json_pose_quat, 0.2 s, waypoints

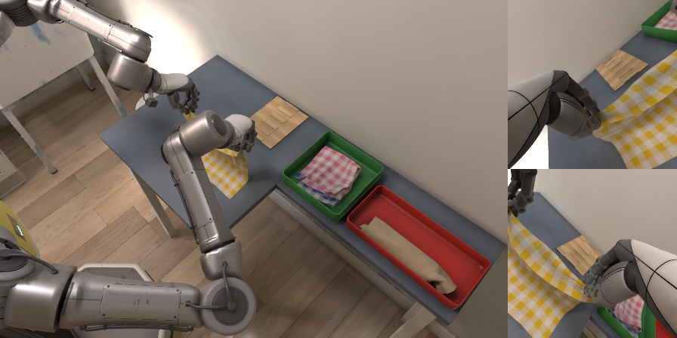R 648 -188 156, 5 2 -100, 96 28 5, 0, tips 18 48 132, 25 62 135, 6 59 133, -11 57 131. L 646 33 138, 3 -1 -100, -100 9 -3, 0, tips 18 -47 132, 24 -62 135, 6 -63 135, -11 -59 131. Base. Camera 293 -709 968, 34 45 -83, 73 -68 -7
{"right": {"position": [0.648, -0.188, 0.156], "rotation": [0.012, 0.598, 0.801, 0.024], "gripper": 0.000, "thumb": [0.018, 0.048, 0.132], "index": [0.025, 0.062, 0.135], "middle": [0.006, 0.059, 0.133], "ring": [-0.011, 0.057, 0.131]}, "left": {"position": [0.646, 0.033, 0.138], "rotation": [0.009, -0.675, 0.738, -0.012], "gripper": 0.000, "thumb": [0.018, -0.047, 0.132], "index": [0.024, -0.062, 0.135], "middle": [0.006, -0.063, 0.135], "ring": [-0.011, -0.059, 0.131]}, "base": [0.000, 0.000, 0.000]}

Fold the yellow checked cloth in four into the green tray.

{"right": {"position": [0.663, -0.188, 0.138], "rotation": [0.014, 0.598, 0.801, 0.025], "thumb": [0.019, 0.061, 0.126], "index": [0.023, 0.052, 0.131], "middle": [0.006, 0.057, 0.132], "ring": [-0.011, 0.058, 0.131]}, "left": {"position": [0.662, 0.033, 0.120], "rotation": [0.010, -0.675, 0.738, -0.014], "thumb": [0.019, -0.061, 0.126], "index": [0.023, -0.053, 0.131], "middle": [0.006, -0.058, 0.133]}}
